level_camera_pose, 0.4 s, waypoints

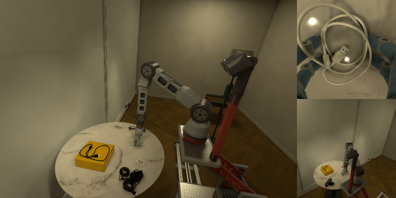R -16 820 972, -5 100 0, -4 -1 100, 64, tips 18 -45 147, 18 35 147, -18 47 147, -18 -47 146. Base. Camera 835, 4 39 92, 100 -9 0
R496705493495600500496499600064t500500500i500500500m500500500r500500500 B500500500

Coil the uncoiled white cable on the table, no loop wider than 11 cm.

R496706493495600500496500600049t500511500i500498500m500486500r500513501
